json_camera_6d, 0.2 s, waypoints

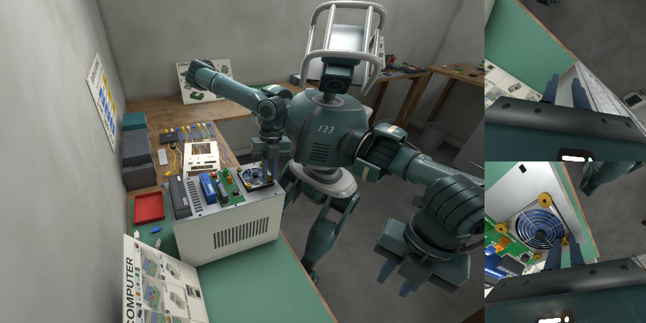R 84 44 742, 1 90 43, 99 -6 10, 16. L 277 221 435, -2 79 61, 78 39 -49, 27. Base. Camera 759, 2 -80 -60
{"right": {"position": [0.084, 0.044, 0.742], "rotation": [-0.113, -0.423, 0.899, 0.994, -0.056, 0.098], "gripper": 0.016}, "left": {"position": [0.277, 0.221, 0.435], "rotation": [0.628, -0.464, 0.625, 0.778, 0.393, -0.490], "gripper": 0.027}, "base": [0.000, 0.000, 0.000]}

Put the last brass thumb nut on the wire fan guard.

{"right": {"position": [0.085, 0.044, 0.742], "rotation": [-0.113, -0.422, 0.899, 0.994, -0.056, 0.099], "gripper": 0.008}, "left": {"position": [0.278, 0.220, 0.435], "rotation": [0.628, -0.464, 0.625, 0.778, 0.393, -0.490], "gripper": 0.027}, "base": [0.000, 0.000, 0.000]}
